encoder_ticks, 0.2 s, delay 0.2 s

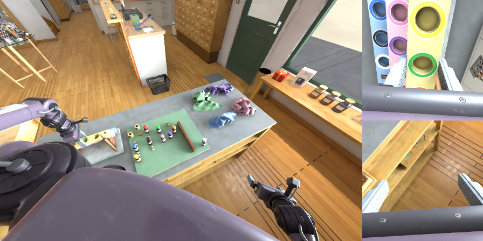R joints -45 19 7 136 -14 -49 28, 369 -259 193, 64 0 -77, 1 -100 0, 110. L joints 81 107 -114 78 -58 10 22, 193 680 166, 1 0 -100, -65 -76 0, 46. Torso joints 889. Base. Camera 119 34 792, 56 25 -79, 41 -91 0
1531,2261,2132,3593,1893,1488,2369,110,2968,3269,756,2933,1385,2157,2301,46,889,0,0,2048

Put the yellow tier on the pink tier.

1530,2261,2132,3593,1892,1489,2369,110,2967,3269,748,2940,1395,2156,2306,36,889,0,0,2048
